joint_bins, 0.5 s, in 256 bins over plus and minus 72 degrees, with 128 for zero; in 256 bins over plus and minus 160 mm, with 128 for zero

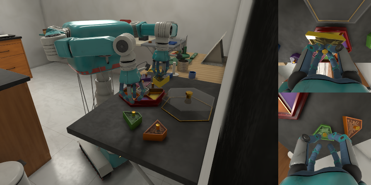R joints 87 38 -65 61 -92 89 -92, 613 -180 111, 8 9 -99, 67 -75 -1, 28, tips 0 -21 123, 21 0 123, 0 21 123, -20 0 123. L joints 94 26 -68 67 -88 96 38, 533 52 134, -1 -1 -100, 93 -38 -1, 7, tips 0 10 123, 10 0 122, 0 -10 123, -12 0 123. Torso joints 362. Base. Camera 1083 -537 431, -69 57 -45, 64 77 0

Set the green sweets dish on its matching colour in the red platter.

128 118 123 109 127 131 118 56 128 128 128 128 128 128 128 128 128 128 128 128 129 118 126 118 127 126 137 0 128 128 128 129 128 130 129 128 128 129 128 127 128 128 128 128
